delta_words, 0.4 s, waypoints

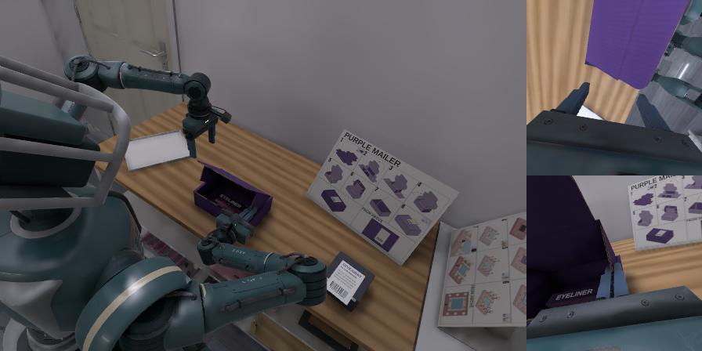R 39 716 600, 54 9 83, 84 1 -55, 3. L -138 576 735, 2 100 1, -50 2 -86, 85. Base. Camera 821, 7 68 73, 99 -10 0

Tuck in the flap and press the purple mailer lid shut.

R right 0 tipaway 0 open 2 L right 61 down 17 near 37 cw 1 tipleft 1 B500500500
